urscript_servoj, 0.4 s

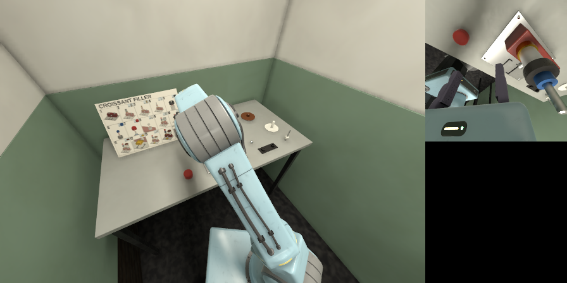R joints -59 36 -39 87 2 76 93, 511 313 180, 1 -1 -100, 99 -15 1, 64. Torso joints 437. Base. Head 5 45. Camera 21 192 646, 70 6 -71, 8 -100 0
servoj([-1.0315, 0.6367, -0.6740, 1.5173, 0.0381, 1.3324, 1.6245])
rq_move(27)
set_torso([0.437])
set_base([0.000, 0.000, 0.0000])
set_head([0.0839, 0.7894])

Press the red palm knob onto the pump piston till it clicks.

servoj([-1.1492, 0.6797, -0.6610, 1.7447, 0.2244, 1.0511, 1.7880])
set_base([0.000, 0.000, 0.0002])
set_head([0.0827, 0.7885])
